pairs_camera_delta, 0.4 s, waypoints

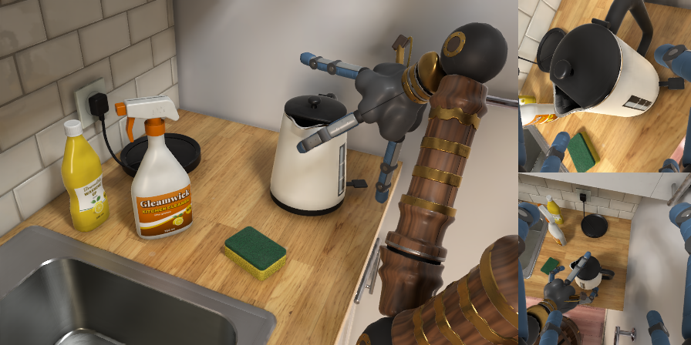R 251 -455 697, -70 42 58, 66 7 75, 195, tips 0 -110 179, 109 0 179, 0 109 179, -109 0 179. L 145 -80 873, -50 28 82, 73 -37 57, 160, tips 0 90 179, 140 0 163, 0 -90 179, -144 0 160. Camera 1504, 3 -83 -55

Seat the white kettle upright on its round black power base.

R: position x=+0 y=+0 z=+1 | L: position x=+22 y=+0 z=+13 rotation rx=-0.6 ry=-21.6 rz=-8.5 grip=+1 thumb thumb_x=+0 thumb_y=+0 thumb_z=+0 index index_x=+4 index_y=+0 index_z=-3 middle middle_x=+0 middle_y=+0 middle_z=+0 ring ring_x=-3 ring_y=+0 ring_z=-3
